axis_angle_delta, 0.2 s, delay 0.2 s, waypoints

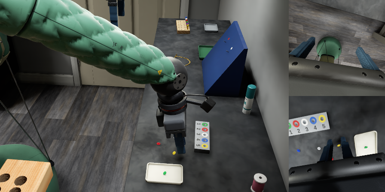R 857 -355 33, 20 0 -98, 0 -100 0, 22. L 641 -22 245, 0 0 -100, 0 -100 0, 110. Camera 829 -963 590, -9 83 -56, 99 11 0

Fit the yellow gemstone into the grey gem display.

right position: -0.4 -0.1 0.2; rotation: -0.01 -1.00 0.00 10.1
left position: -0.1 -0.1 0.0; rotation: -0.35 -0.94 0.02 0.1
